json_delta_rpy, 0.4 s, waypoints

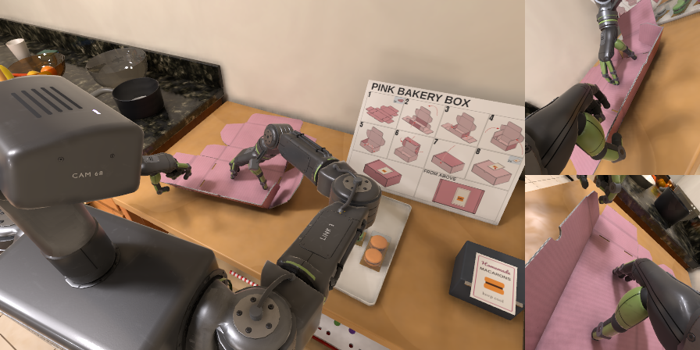R 530 52 18, -1 0 -100, 11 99 0, 96, tips 15 -12 123, 21 104 125, 4 106 125, -13 106 122, -28 104 102. L 406 224 59, 20 -14 -97, -77 59 -24, 30, tips 16 -16 108, 16 -79 110, 7 -44 75, -10 -40 66, -22 -39 60. Base. Camera -79 -308 714, 64 33 -69, 40 -92 -7

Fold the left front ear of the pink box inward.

{"right": {"position": {"x": -1.0, "y": 0.2, "z": -16.7}, "rotation": {"roll": 0.0, "pitch": -0.1, "yaw": 0.0}, "thumb": {"thumb_x": 0.2, "thumb_y": 0.2, "thumb_z": -0.1}, "index": {"index_x": 0.1, "index_y": 1.9, "index_z": -0.1}, "middle": {"middle_x": 0.0, "middle_y": 0.2, "middle_z": 0.0}, "ring": {"ring_x": -0.1, "ring_y": 0.2, "ring_z": 0.0}, "little": {"little_x": 0.4, "little_y": -0.7, "little_z": 0.4}}, "left": {"position": {"x": 0.8, "y": 0.4, "z": -12.6}, "rotation": {"roll": 0.0, "pitch": 0.0, "yaw": 0.1}, "grip": 0.30, "thumb": {"thumb_x": 0.0, "thumb_y": -0.8, "thumb_z": -1.5}, "index": {"index_x": 0.3, "index_y": 1.1, "index_z": -2.7}, "middle": {"middle_x": 0.0, "middle_y": 0.0, "middle_z": -1.4}, "ring": {"ring_x": 0.0, "ring_y": 0.0, "ring_z": -1.0}, "little": {"little_x": 0.6, "little_y": 0.0, "little_z": -1.0}}, "base": {"forward": -0.1, "left": 0.0, "turn_left": 0.0}}
